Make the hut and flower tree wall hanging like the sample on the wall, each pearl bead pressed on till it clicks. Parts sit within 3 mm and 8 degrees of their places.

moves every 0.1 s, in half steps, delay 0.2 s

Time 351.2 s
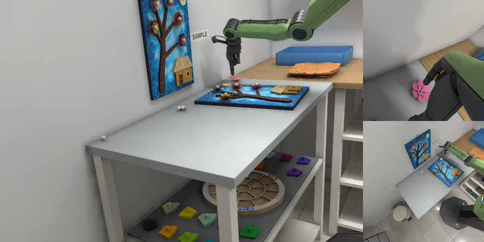C519 R554584649502600499518501598041t515508624i515585625m506544574r490540566e611535582

R545508538502520501500
hold
hold
hold
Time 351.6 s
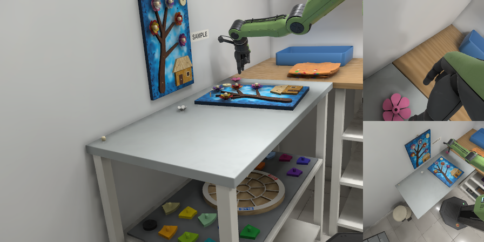C519 R564586660500600499535501594042t515508624i515586625m506544574r490540566e610530586

R500500500
hold
R492502497500496500500
R475506491499486502500
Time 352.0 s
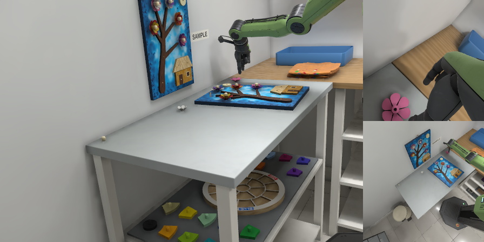C519 R564586660500600500535500594042t515508624i515586625m506544574r490540566e611530586

R465514487501480503500
R466522486501478503500
R478528491500480500500
R489530495499486502500
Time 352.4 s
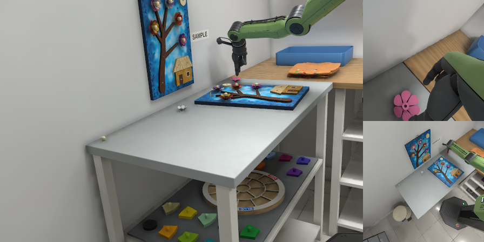C519 R559588659499600500525500597042t515508624i515586625m506544574r490540566e610531585

R496526500
R500520500499496502500
R500510500
R500504500500498500500
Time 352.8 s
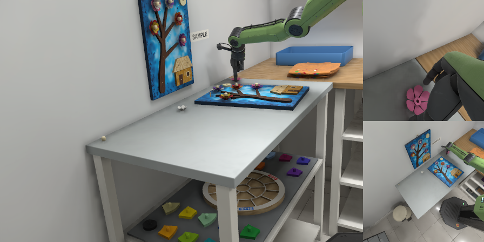C519 R557594658498600499517501599042t515508624i515586625m506544574r490540566e608532584

hold
hold
Rt500507500i500494500
hold
hold
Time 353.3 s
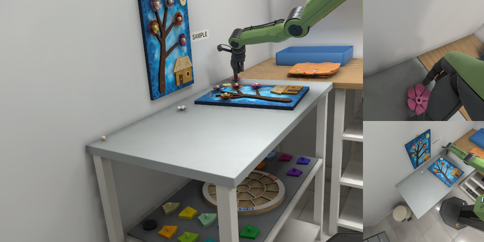C519 R557595658499600499516501599041t515508624i515585625m506544574r490540566e608532583

Rt500504500i500495500
Ri500495500
Rt500503500i500495500
Rt500503500i499495500
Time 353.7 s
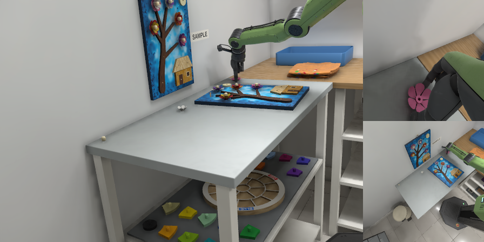C519 R557595658499600499516501599030t515515624i515578625m506544574r490540566e608532583

Rt500504500i499496500
Rt500501500i500499500m500500499
Rm500500498r500500499
Rr500500498
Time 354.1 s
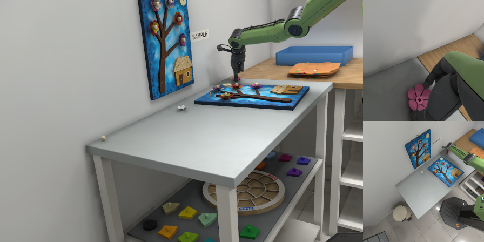C519 R557595658499600499516501599027t515517624i514574626m506544574r490540566e608532583

Rt500503500i500497500m500500498
hold
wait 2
R500488500500504500500
R499474497500508500500
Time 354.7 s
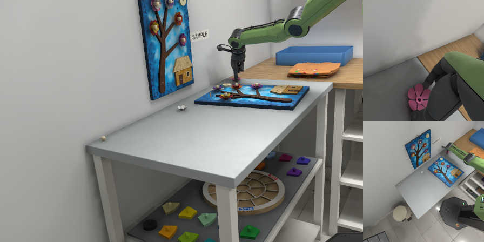C519 R557595658499600499516501599026t515517625i515574626m506544571r490540564e608532583

R497450486501514498500
R494432468501518498500
R494434446501518498500
R495450426501516498500
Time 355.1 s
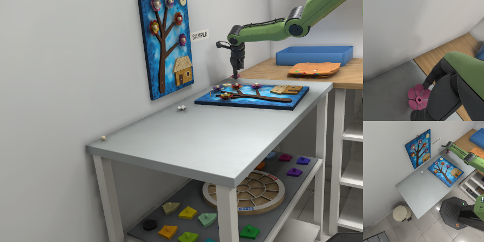C519 R557590657499600499521501598026t515517625i515574626m506544571r490540564e609532584

R502472411501512498500
R510488407500510500500
R516502408498510499500
R519514410497510501500
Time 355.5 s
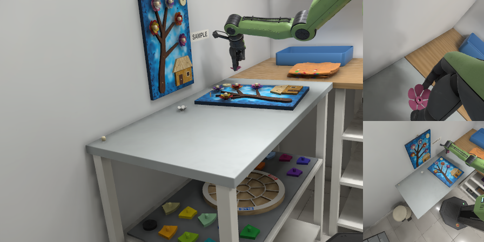C519 R556579643499600501532499595026t515517625i515574626m506544571r490540564e615537583

R524524411497508501500t500503499i501497499
R525528419497508501500
R517520447
R506510480
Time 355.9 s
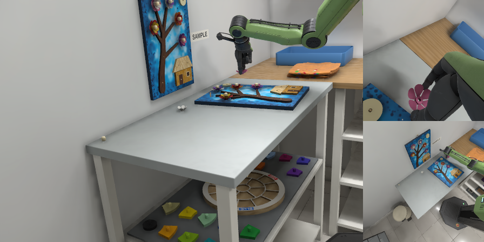C519 R560581624499600501539500592026t515518624i515574626m506544571r490540564e622544579

hold
hold
hold
hold
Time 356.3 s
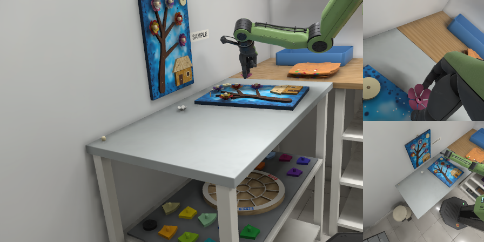C519 R563583617498600500541501591025t515518624i516573625m506544571r490540564e625547576

B500500504
B500500517
B500500535
R497498498500500500500 B500500552
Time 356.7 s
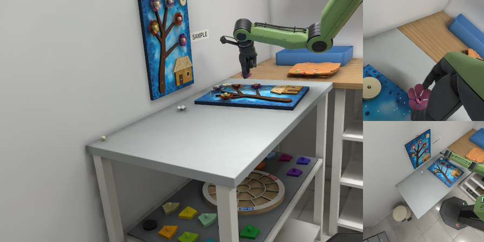C519 R563583617498600500541501591025t515518624i516573625m506544571r490540564e624547576

B500500561
R500500497 B500500565
R501500498 B500500564
B500500556
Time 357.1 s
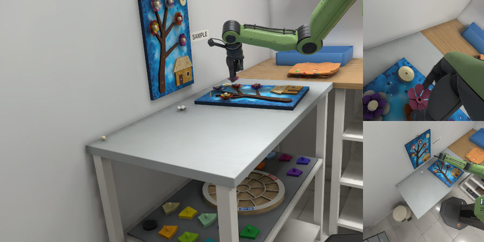C519 R544583603498600499528501596025t515518624i516573625m506544571r490540564e611547572

B500500541
B500500523
R501500502
R503500503
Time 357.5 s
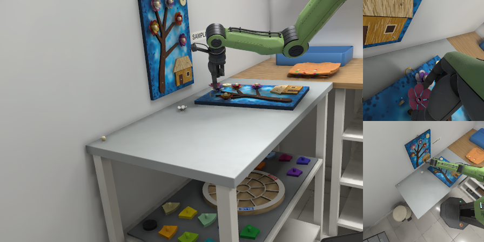C519 R525583584499600499512501599025t515518624i516573625m506544571r490540564e596547564

hold
hold
hold
R488506505501488502500
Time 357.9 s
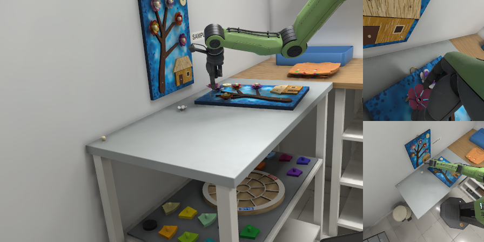C519 R524583583499600499510501599025t515518624i516573625m506544571r490540564e595547563

R476512509501476504500
R482512507503480503500
R494510502
R499506498500498500500
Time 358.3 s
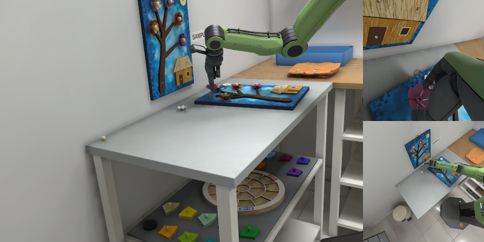C519 R521584584497600500502501600025t515518624i516573625m506544571r490540564e596547563

R499502498
hold
hold
R500500500
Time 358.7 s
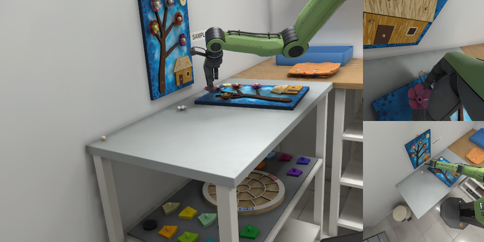C519 R520586584497600500498500600025t515518624i516573625m506544571r490540564e596547563

R500508500e501508502
R500520500e501520502
R502524499e501526502
R499516498e500518500
hold
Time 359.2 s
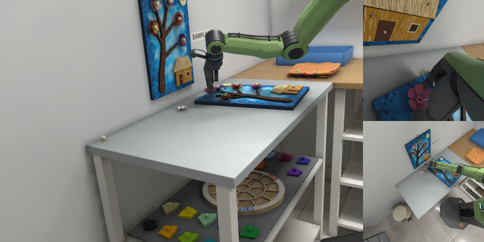C519 R520589584497600500498500600025t515518624i516573625m506544571r490540564e596549564

hold
hold
Ri500498500
hold
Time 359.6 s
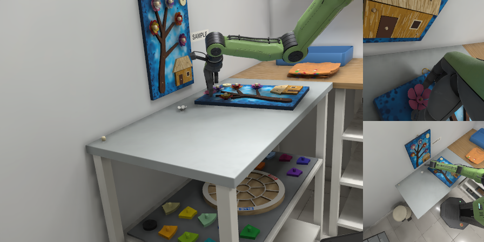C519 R520590584497600500498500600024t515519624i516573625m506544571r490540564e596552564

Rt500501500i500499500
Rt500499500i500501500
Rt500498500i500502500
Rt500497500i500503500
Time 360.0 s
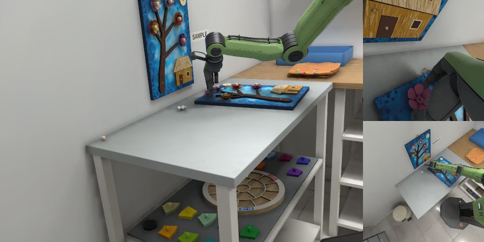C519 R520590584497600500498500600024t515518624i516573625m506544571r490540564e596552563

Rt500496500i500504500
Rt500491500i500509500m500500501r500500501
Ri500509500m500500502
Ri500507500r500500502
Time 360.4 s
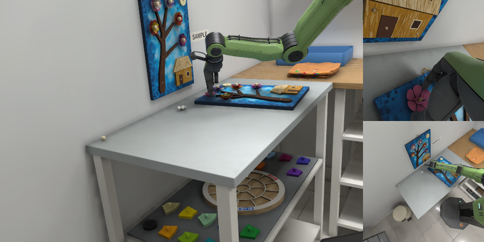C519 R520590584497600500498500600030t514515624i515577625m506544571r490540564e596552563

Rm500500502
hold
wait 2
R500490500500504500500
R502474499500508500500
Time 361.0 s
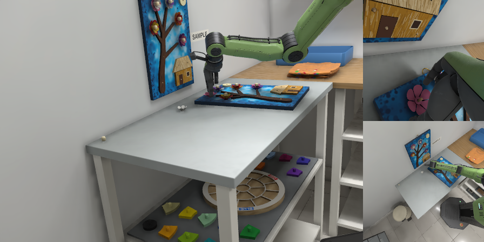C519 R520590584497600500498500600041t515508624i515585625m506544574r490540566e596552563

R496464508502512499500
R488464526502514499500t501502500i500498500
R482478544500510497500t501506500i500494500
R478498555501504494500
